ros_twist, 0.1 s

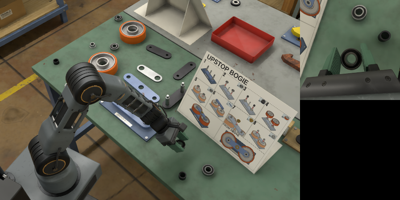R 390 -343 72, 7 -70 -71, -99 -11 1, 45. Base. Camera -301 -586 1229, 55 30 -78, 48 -88 0

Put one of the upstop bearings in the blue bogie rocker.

twist: {linear: {x: -0.009, y: 0.171, z: 0.146}, angular: {x: 0.07, y: 0.04, z: 0.25}}
gripper: {position: 0.033}
cmd_vel: {linear: {x: 0.000, y: 0.000}, angular: {z: 0.00}}
